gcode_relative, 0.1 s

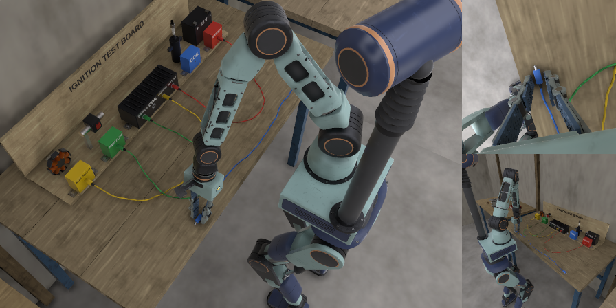R 296 272 843, 0 21 -98, 100 -1 0, 24. Base. Camera -104 743 2078, 29 -47 -83, -85 -53 0

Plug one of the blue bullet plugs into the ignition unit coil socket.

G4 P0
